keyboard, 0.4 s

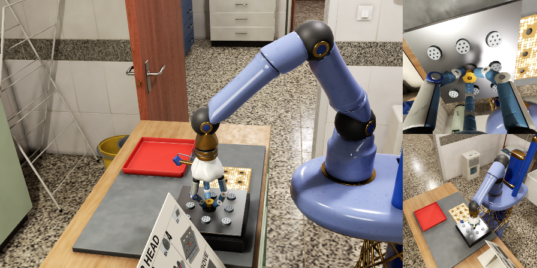R -14 741 965, -1 100 0, 80 1 60, 20, tips 0 -17 146, 14 9 146, -18 9 147. Base. Camera 841, -2 48 88, 100 5 0

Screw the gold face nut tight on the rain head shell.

> d1 e2 z2 thumb 0 -10 4 index 13 3 6 middle -14 9 7
